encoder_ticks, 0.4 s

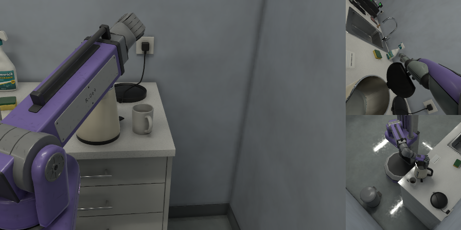R joints -60 107 25 51 -78 -76, 190 563 1186, -7 40 -91, -68 65 34, 0, tips 64 96 80, 24 89 110, 4 93 116, -14 87 111, -33 77 96. Torso joints 685. Camera 237 -609 1585, 16 88 -45, 99 -15 6
1364,3269,25,2626,1164,1186,0,64,96,80,24,89,110,4,93,116,-14,87,111,-33,77,96,685

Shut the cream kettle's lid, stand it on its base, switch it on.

1398,3270,9,2644,1122,1178,0,64,96,80,24,89,110,4,93,116,-14,87,111,-33,77,96,685
